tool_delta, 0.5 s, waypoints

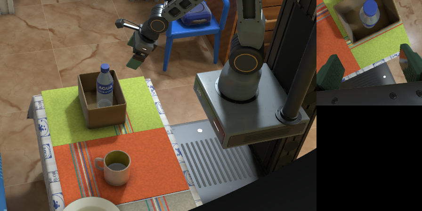R 8 1162 1363, -42 91 8, -1 -10 100, 94. Camera 1897, 6 72 69, 100 -8 0

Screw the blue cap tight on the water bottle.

done
